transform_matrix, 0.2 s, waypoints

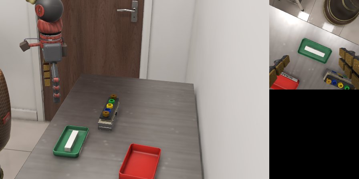R 492 -229 218, 0 -1 -100, -42 91 -1, 120. Camera 821 -1220 747, -6 89 -45, 99 9 5
matrix: -0.909 -0.416 0.001 0.492 -0.416 0.909 -0.011 -0.229 0.003 -0.010 -1.000 0.218; gripper: 0.120

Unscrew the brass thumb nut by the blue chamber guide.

matrix: -0.838 -0.546 0.003 0.527 -0.546 0.838 0.002 -0.187 -0.004 0.000 -1.000 0.228
